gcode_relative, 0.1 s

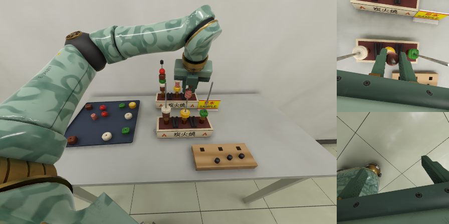R 368 -434 597, 0 0 -100, 0 -100 0, 110. L 559 165 1049, 36 15 -92, 38 -92 0, 25. Base. Head 30 42. Camera 184 41 1276, 64 37 -67, 50 -87 0

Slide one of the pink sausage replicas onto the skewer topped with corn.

T2 G91 G1 X-0.4 Y0.0 Z-18.3 A0.0 B0.0 C0.0 S20.8
